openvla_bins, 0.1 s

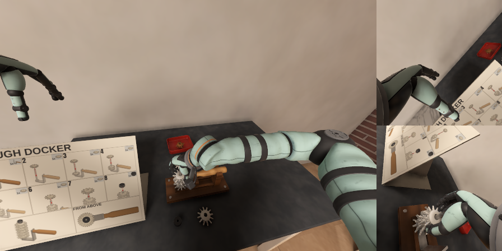R -34 185 474, -3 82 57, -77 -38 51, 47, tips 13 9 105, 19 69 106, 5 69 105. L -331 -47 286, -2 82 58, 14 57 -81, 81, tips 13 10 103, 18 -89 104, 3 -90 105. Base. Camera 532, 3 -82 -58

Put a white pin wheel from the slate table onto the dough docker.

128 118 121 128 128 128 169 128 127 128 128 130 128 128 130 128 128 128 128 128 128 128 255 128 128 128 128 128 128 128 128 128 128 128 128
